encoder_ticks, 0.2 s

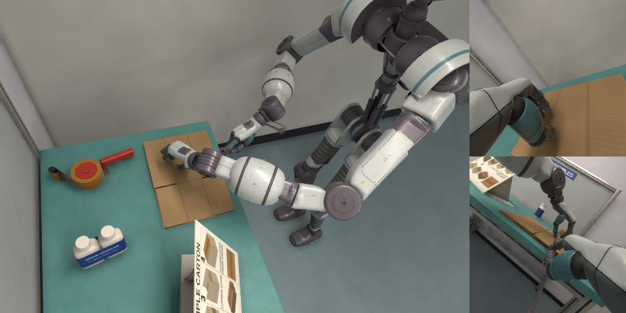R joints 15 41 -47 123 -14 -57 58, 528 -101 -15, 36 5 -93, 92 16 36, 0, tips 44 96 117, 40 137 150, 7 50 80. L joints 57 21 -58 74 71 -40 -26, 789 -76 40, 15 -26 -95, -51 81 -30, 27, tips 21 -36 152, 30 -83 155, 6 -83 155. Torso joints 564. Base. Camera 974 701 1137, -30 -53 -79, -93 36 11
2221,2514,1514,3446,1886,1400,2712,0,44,96,117,40,137,150,7,50,80,2695,2288,1387,2887,2860,1592,1751,27,21,-36,152,30,-83,155,6,-83,155,564,0,0,2048

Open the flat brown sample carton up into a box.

2226,2514,1515,3446,1891,1400,2710,0,44,96,117,40,137,150,7,50,80,2691,2285,1388,2881,2861,1603,1740,33,21,-29,154,30,-83,154,6,-83,154,563,0,0,2048
